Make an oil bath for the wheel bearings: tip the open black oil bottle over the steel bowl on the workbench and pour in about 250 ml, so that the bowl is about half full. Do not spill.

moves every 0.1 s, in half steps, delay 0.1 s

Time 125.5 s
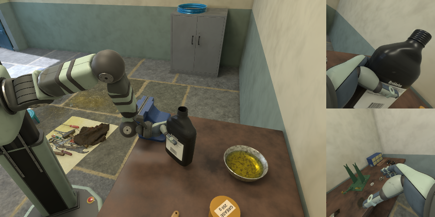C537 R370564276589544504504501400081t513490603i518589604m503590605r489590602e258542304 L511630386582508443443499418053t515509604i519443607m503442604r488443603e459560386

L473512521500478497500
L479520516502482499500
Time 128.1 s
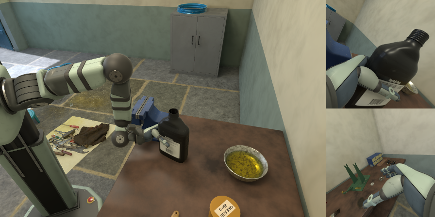C537 R370564276589544504504501400081t513490603i518589604m503590605r489590602e258542303 L504637391590507457457501410075t513512603i517426605m504422605r489427602e462567391

L471466515501500502500t500499500i501488499r501486500
L475452514500500503500i501496500
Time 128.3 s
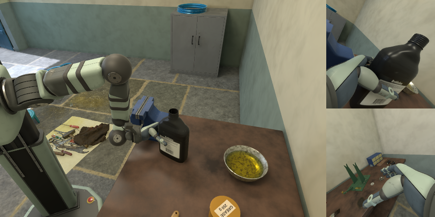C537 R370564276589544504504501400081t513490603i518589604m503590605r489590602e258542303 L502636392590507457457501410080t512510603i517415604m504413605r489417602e462566389

L479440513
L481426511
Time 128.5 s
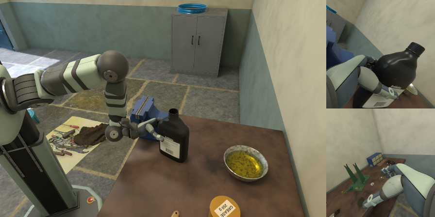C537 R370564276589544504504501400081t513490603i518589604m503590605r489590602e258542303 L499629394590509457457501410080t512510603i518410604m504410605r490410602e458558384

L485416510500500500500
L498408504503504500500
